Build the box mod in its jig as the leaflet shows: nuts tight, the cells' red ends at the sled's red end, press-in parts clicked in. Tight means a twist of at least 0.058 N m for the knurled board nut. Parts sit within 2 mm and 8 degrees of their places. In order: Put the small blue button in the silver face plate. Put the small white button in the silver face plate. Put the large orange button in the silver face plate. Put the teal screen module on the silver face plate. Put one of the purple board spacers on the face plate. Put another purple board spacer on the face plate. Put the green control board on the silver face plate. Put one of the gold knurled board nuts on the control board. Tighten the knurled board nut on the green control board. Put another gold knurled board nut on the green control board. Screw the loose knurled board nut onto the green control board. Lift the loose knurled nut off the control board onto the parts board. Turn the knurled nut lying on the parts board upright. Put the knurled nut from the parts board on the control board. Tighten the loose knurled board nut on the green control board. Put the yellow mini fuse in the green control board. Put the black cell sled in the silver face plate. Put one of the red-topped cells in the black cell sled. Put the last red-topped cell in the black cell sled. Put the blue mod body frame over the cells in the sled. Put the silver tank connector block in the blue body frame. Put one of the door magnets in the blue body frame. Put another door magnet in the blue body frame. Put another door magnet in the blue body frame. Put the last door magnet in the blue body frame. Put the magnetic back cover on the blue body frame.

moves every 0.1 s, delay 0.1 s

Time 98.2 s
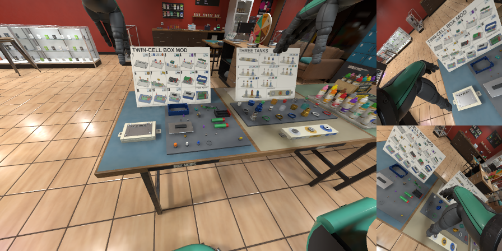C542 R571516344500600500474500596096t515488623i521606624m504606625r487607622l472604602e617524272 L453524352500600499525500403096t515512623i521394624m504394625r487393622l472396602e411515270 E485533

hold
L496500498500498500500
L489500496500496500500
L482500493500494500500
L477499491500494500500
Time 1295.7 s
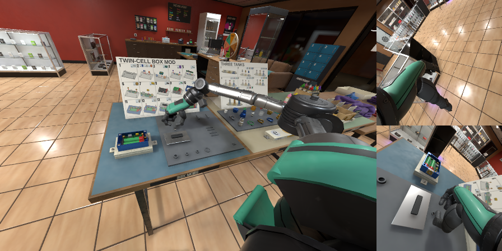C537 R492588365494600499401494485007t518531607i518563608m506543574r490540566l478539559e583537320 L366523245500600499595500469096t515512623i521394624m504394625r487393622l472396602e390525169 E460530

hold
hold
hold
hold
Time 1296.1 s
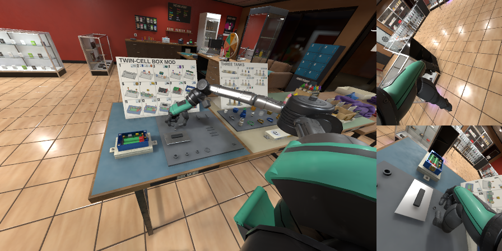C537 R494589366494600499402494481007t518531607i518563608m506543574r490540566l478539559e583537320 L366523245500600499595500469096t515512623i521394624m504394625r487393622l472396602e390525169 E460530

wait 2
R498505497
R496510495t500501500
R497512496t500503499i500497499m500500499r500500499e500498500
R499510499t500501500i499500500m500500501r500501500
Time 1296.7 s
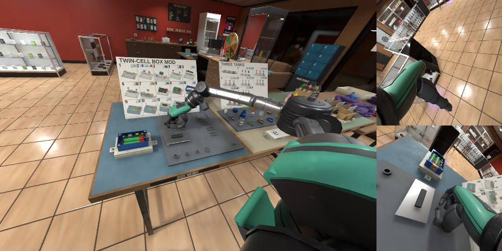C537 R493593365494600499402494481006t518532607i518562608m506543574r490540566l478539559e582537320 L366523245500600499595500469096t515512623i521394624m504394625r487393622l472396602e390525169 E460530

R500505500t500502499i500498499m500501500
Rt500499500i500500501m500501501r500500501
hold
R501500500t500501500i500498500
Rt500504500i501495500
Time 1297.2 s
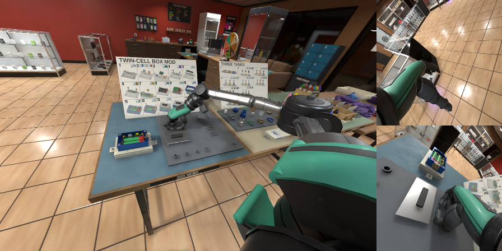C537 R493594365494600499402494481006t518532606i518562608m506544574r490540566l478539559e582537320 L366522245500600499595500469096t515512623i521394624m504394625r487393622l472396602e390525169 E460530

Ri501495500
Rt500504500i501495500
Ri500495499
Rt500498500i500499499
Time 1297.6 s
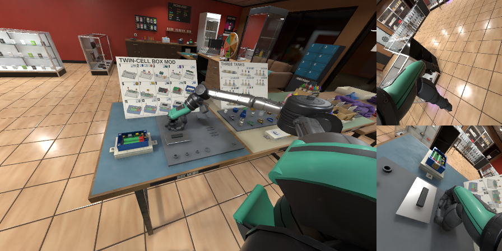C537 R493594365494600499402494481000t518536606i519557608m506544574r490540566l478539559e582537320 L366522245500600499595500469096t515512623i521394624m504394625r487393622l472396602e390525169 E460530

Rt500499499i500498498m500500499r500500499
Rt501502497i501496497m500500497r500500497l501500498
Rt501505497i501495498
Rm500500497r500500497l501500497
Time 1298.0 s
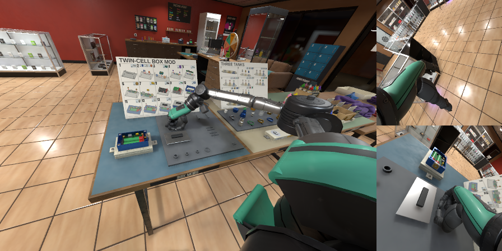C537 R493594365494600499402494481000t518535605i519555607m506544572r490540565l479539558e582537320 L366522245500600499595500469096t515512623i521394624m504394625r487393622l472396602e390525169 E460530

Rt500506498i501495498m500500497r500500497
Rm500500497r500500497l501500498
Ri501494497m500500497r500500497l500500498
R500499500m500500497r500500497l500500498
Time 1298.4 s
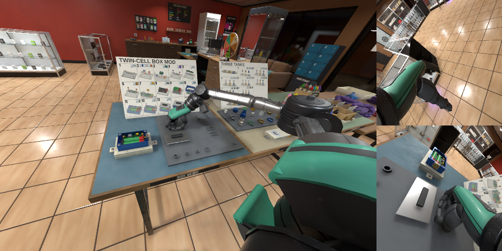C537 R493594365494600499402494481000t518536605i519555608m506544569r490540561l479539556e582537320 L366522245500600499595500469096t515512623i521394624m504394625r487393622l472396602e390525169 E460530

R500496500m500500497l500500498
R499492499m500500497r500501497l500501498
R495488494500503500500
R490486487500506499500m500501498l500501498
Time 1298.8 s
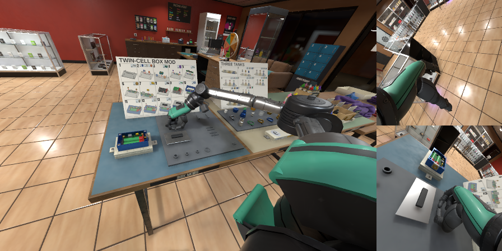C537 R493592365494600499402494482000t518536605i519554608m506544565r491541558l479540553e583536320 L366522245500600499595500469096t515512623i521394624m504394625r487393622l472396602e390525169 E460530

R483484478500508499500
R477484470500510500500m500501498r499501499l500501499
R473485466500510501500
R472486466500510501500
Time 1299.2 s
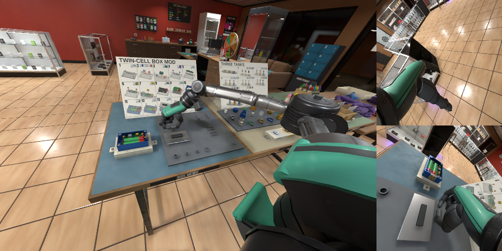C537 R485586355494600500400494494000t518536605i519554608m506545563r490541557l478541551e585535319 L366522245500600499595500469096t515512623i521394624m504394625r487393622l472396602e390525169 E460530

R472488465500510500500r500502499
R473490465500510500500
R475493469500509500500
R479496474500508500500e490494506
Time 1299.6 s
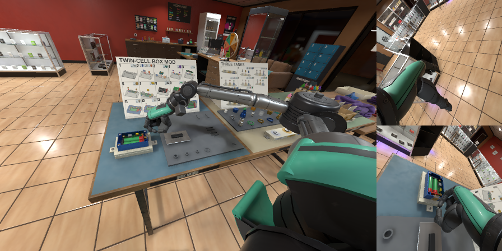C537 R474581341494600501400494508000t518536605i519554608m506545562r490543556l478541551e582534321 L366522245500600499595500469096t515512623i521394624m504394625r487393622l472396602e390525169 E460530

R486500482500507500500
R492501489500506501500
R497502495
hold
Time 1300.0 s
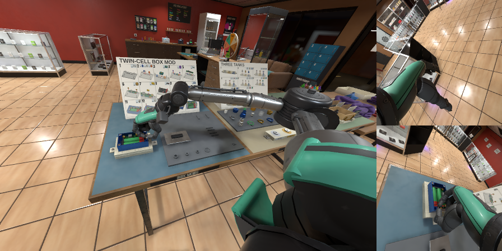C537 R469582334494600501402494517000t518536605i519554608m506545562r490543556l478541551e579533322 L366523245500600499595500469096t515512623i521394624m504394625r487393622l472396602e390525169 E460530

R500500500
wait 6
R500500500
R500501500
R500502499
R500502499
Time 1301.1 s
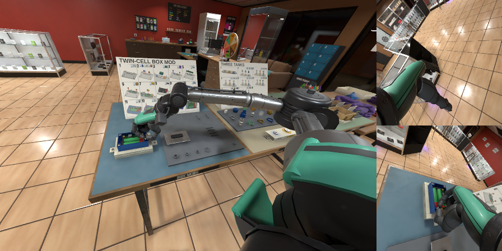C537 R468582334494600501402494517000t518536605i519554608m506545562r490543556l478541551e579533322 L366523245500600499595500469096t515512623i521394624m504394625r487393622l472396602e390525169 E460530

R500502500
R500502500
R500502500
R500502500
